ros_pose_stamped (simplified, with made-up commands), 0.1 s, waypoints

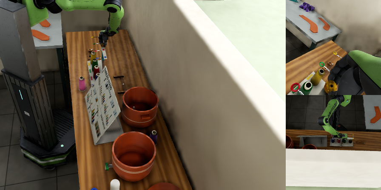R 360 -297 286, -4 8 -100, 55 83 4, 19, tips 9 30 124, 24 64 125, 8 65 125, -10 43 56. Camera -954 -1207 1316, 67 28 -69, 47 -88 9
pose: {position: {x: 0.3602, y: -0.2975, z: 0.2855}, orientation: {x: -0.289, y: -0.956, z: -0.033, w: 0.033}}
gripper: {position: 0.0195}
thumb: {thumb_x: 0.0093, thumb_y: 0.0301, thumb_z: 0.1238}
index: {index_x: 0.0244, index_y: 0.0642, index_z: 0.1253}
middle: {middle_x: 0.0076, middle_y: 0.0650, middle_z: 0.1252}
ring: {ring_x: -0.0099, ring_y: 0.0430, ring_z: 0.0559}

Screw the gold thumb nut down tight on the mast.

pose: {position: {x: 0.3600, y: -0.2964, z: 0.2865}, orientation: {x: -0.280, y: -0.959, z: -0.037, w: 0.035}}
gripper: {position: 0.0237}
thumb: {thumb_x: 0.0093, thumb_y: 0.0281, thumb_z: 0.1238}
index: {index_x: 0.0244, index_y: 0.0672, index_z: 0.1253}
middle: {middle_x: 0.0076, middle_y: 0.0680, middle_z: 0.1252}
ring: {ring_x: -0.0099, ring_y: 0.0426, ring_z: 0.0559}
